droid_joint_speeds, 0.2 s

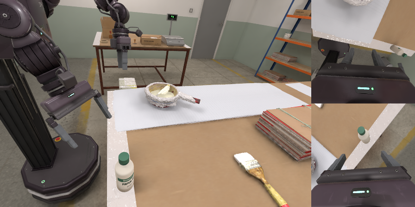R joints 29 130 -52 129 -37 -5 -22, 356 -523 1007, 42 -24 -88, -72 -68 -16, 110. L joints 129 -15 -124 76 -34 44 -148, 470 -192 1061, 0 -25 -97, 24 -94 24, 55. Torso joints 742. Camera 426 -853 1311, 26 78 -56, 96 -26 9

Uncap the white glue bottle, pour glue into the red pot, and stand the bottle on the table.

[0.11, -0.05, -0.82, 0.19, 1.06, -0.87, -0.75, 0.00, 0.00, 0.00, 0.00, 0.00, 0.00, 0.00, 0.00, 0.50, 0.000]
